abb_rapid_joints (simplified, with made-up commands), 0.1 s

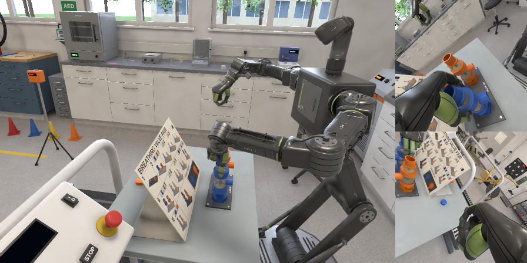R joints 83 77 -73 127 -102 66 -153, 422 -257 250, 1 -1 -100, 90 43 1, 0, tips 18 41 103, 22 52 105, 6 44 65, -10 42 58, -22 41 52. L joints 81 47 -86 86 117 -69 -65, 482 167 146, 0 1 -100, 12 99 1, 50, tips 16 -14 124, 24 -79 126, 7 -79 125, -10 -43 56, -22 -41 51. Torso joints 461. Base. Camera 648 983 692, -8 -90 -43, -100 8 3
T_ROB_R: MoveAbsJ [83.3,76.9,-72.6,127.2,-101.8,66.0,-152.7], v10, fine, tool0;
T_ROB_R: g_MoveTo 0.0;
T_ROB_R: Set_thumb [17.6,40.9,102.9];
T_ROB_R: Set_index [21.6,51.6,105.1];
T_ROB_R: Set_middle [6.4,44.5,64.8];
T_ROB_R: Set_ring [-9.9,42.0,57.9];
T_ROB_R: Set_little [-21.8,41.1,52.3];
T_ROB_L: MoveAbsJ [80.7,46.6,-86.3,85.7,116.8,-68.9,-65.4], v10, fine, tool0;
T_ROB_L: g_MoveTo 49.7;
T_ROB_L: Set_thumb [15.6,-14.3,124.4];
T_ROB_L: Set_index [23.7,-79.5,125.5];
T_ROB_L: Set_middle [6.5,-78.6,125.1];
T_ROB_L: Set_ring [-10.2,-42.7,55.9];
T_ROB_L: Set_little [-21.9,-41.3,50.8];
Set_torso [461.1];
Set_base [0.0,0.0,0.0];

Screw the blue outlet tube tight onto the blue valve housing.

T_ROB_R: MoveAbsJ [83.2,77.0,-72.6,127.3,-101.8,65.9,-152.7], v20, fine, tool0;
T_ROB_R: g_MoveTo 0.5;
T_ROB_R: Set_thumb [22.0,62.8,86.7];
T_ROB_R: Set_index [25.2,32.3,89.1];
T_ROB_R: Set_middle [6.5,44.5,63.6];
T_ROB_R: Set_ring [-9.9,42.6,56.8];
T_ROB_R: Set_little [-21.4,41.1,52.6];
T_ROB_L: MoveAbsJ [80.5,37.4,-84.5,73.2,119.5,-87.6,-90.4], v500, fine, tool0;
T_ROB_L: g_MoveTo 35.3;
T_ROB_L: Set_thumb [16.4,-35.2,120.5];
T_ROB_L: Set_index [22.5,-68.4,124.2];
T_ROB_L: Set_middle [6.5,-69.4,123.3];
T_ROB_L: Set_ring [-10.4,-42.8,55.7];
T_ROB_L: Set_little [-21.4,-41.2,50.8];
Set_base [0.1,0.0,0.0];
